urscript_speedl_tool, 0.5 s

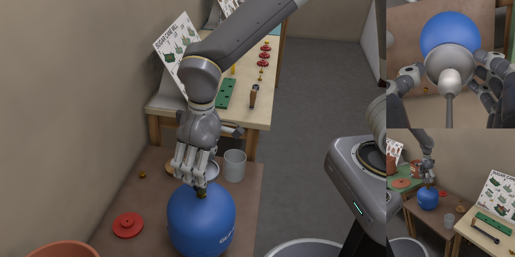R 17 562 605, 0 100 0, -47 0 -88, 85, tips 0 -56 176, 30 45 178, 0 52 178, -30 43 178. Base. Camera 865, 0 59 81, 100 1 0

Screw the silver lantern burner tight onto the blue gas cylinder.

speedl(in_tool([0.001, 0.000, 0.001, 0.00, 0.00, 0.19]), a=5)
rq_move(138)
set_thumb([0.000, 0.000, 0.000])
set_index([0.000, 0.000, 0.000])
set_middle([0.000, 0.000, 0.000])
set_ring([0.000, 0.000, 0.000])
set_base([0.000, 0.000, 0.000])
